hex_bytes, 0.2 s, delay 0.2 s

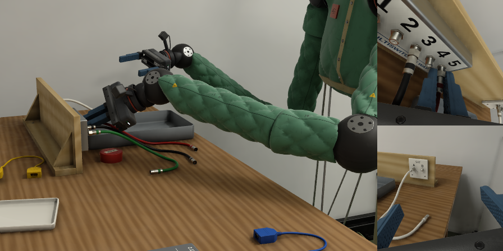R -188 317 1986, -80 7 -60, -59 -27 76, 110. L -254 371 1437, -89 45 7, -28 -66 70, 11. Camera 452, 0 25 97, 100 0 0

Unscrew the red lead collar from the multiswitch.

8037F780780380180000080A7FC7F38057F97F1FEE
